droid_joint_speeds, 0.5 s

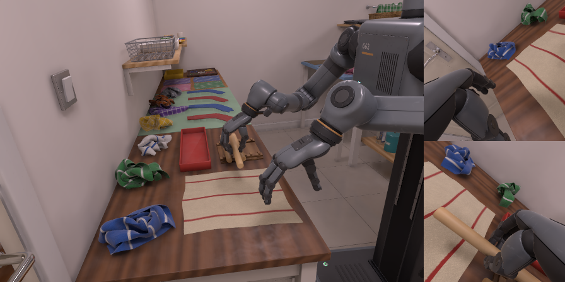R joints 20 34 -41 119 11 -84 52, 537 -109 887, 0 0 -100, 100 3 0, 17, tips 17 30 123, 25 63 124, 6 63 124, -14 63 121. L joints -5 88 -13 144 41 -62 64, 457 269 962, -1 1 -100, -100 1 1, 96, tips 17 13 122, 29 -106 123, 6 -107 125, -18 -107 121. Torso joints 662. Base. Camera 632 783 1325, -1 -91 -41, -100 5 -8

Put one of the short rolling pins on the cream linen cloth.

[0.37, -0.36, -0.17, -0.49, -0.06, -0.01, 0.09, 0.98, 0.000, 0.000, 0.000, 0.000, 0.000, 0.000, 0.000, 0.000, 0.000, 0.000, 0.000, 0.000, 0.00, 0.00, 0.00, 0.00, 0.00, 0.00, 0.00, 0.00, 0.000, 0.000, 0.000, 0.000, 0.000, 0.000, 0.000, 0.000, 0.000, 0.000, 0.000, 0.000, 0.000, 0.000, 0.000, 0.000]
